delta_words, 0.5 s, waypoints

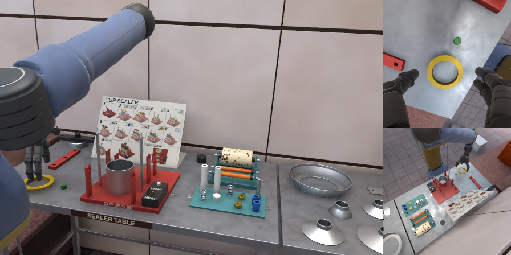R -559 576 1169, 0 100 0, 13 0 -99, 129, tips 0 -77 177, 15 74 178, -15 75 178. Base. Camera 659, 1 32 95, 100 -4 0

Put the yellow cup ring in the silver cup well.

R left 18 down 32 away 2 tipaway 0 open 1t500499500i500500500m500500500 B500500500
